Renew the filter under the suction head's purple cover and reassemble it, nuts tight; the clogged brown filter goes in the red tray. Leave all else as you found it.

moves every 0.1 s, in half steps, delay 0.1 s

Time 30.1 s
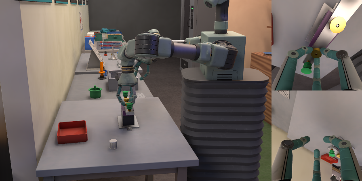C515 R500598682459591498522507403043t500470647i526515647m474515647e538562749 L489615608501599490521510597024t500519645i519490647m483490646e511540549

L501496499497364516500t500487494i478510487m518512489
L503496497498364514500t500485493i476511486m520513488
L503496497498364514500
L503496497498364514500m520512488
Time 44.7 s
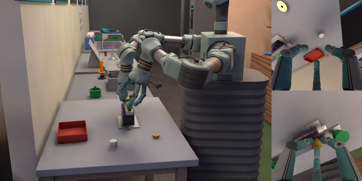C515 R486616629498599510562493578023t500481646i518509647m483511646e514544687 L491597557461592492512496401054t500535647i530483646m470483646e548556502

R507496501502364486500
R509496502502364486500e501488490
R507496504502364486500e501492493
R507496504503366484500e501492487
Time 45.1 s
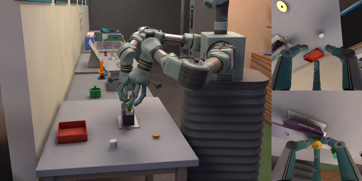C515 R486616629498599510483490598023t500482645i517510647m482511647e515541687 L491597557461592492512496401054t500535647i530483646m470483646e548556502

R507496504502366486500t500514493m521485487
R507496504502366486500
R506496505502364486500
R504496504504368487500t500511496i483491491m517489491
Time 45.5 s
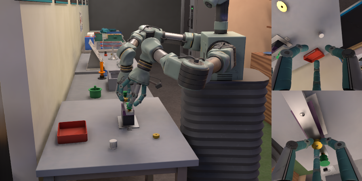C515 R486616629499600509416494554023t500482645i516510646m481511647e515538686 L491598557461592492512496401054t500535647i530483646m470483646e548556502

R504496504504388490500t500504499i494497498m506496498
R504496504502418491500t500499500i501500500m500501500
R504494504500472497500t500498499i502501500m499502499
R502494504500526503500t500497499i503501500m498502499
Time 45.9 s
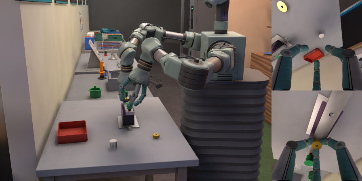C515 R487615629499599510400500494026t500480646i517511647m479511648e516536685 L492597557461592492512496401054t500535647i530483646m470483646e548556502

R501494501500576508500t500496500i504501500m497502499
R503494500501610511500t500494501i506503500m496502500
R503494500498628514500i506503500e496520499
R504494501498634514500i503502500
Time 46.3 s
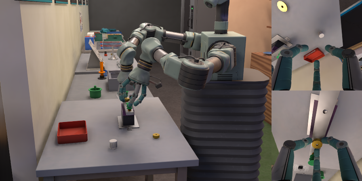C515 R486615629499599511408495539035t500475646i522513647m478514647e516537685 L491597557461592492512496401054t500535647i530483646m470483646e548556502

R504496504498634514500t500498501i501500500
R503496503498634514500
R501498501498634514500
R501498501499636516500
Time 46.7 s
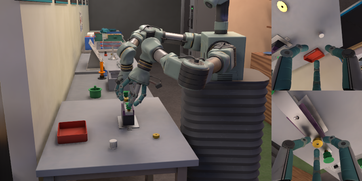C515 R487614629499599510467490594040t500472647i525514647m475514647e515540686 L491597558461592492512496401054t500535647i530483646m470483646e548556502

R503498503499636516500m500500499
R504496501499636516500e497524503
R504498501498634514500
R503498503498634514500
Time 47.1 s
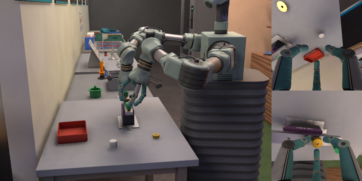C515 R487614629499599511548491587040t500472647i524514647m476514646e514543687 L491597557461592492512496401054t500535647i530483646m470483646e548556502

R502498504498634514500
R503498503498636514500
R503498503498636514500
R503496503498636514500
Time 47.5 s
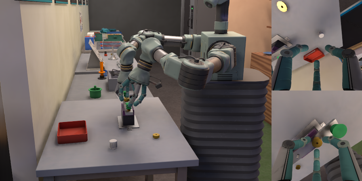C515 R487614629499599510597498524040t500472647i524513647m475514646e514547688 L491597557461592492512496401054t500535647i530483646m470483646e548556502

R503498503498634514500e497534497
R503498503499634513500
R504498501499634513500
R501496501499636516500
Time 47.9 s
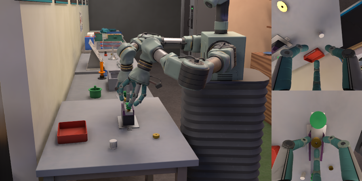C515 R487614629499599510583506445040t500472647i524514647m475514646e514552688 L491597557461592492512496401054t500535647i530483646m470483646e548556502

R504498501499636516500
R503500503498636514500
R503502503498634514500
R502502504498634514500t500505500i496498500m503499501
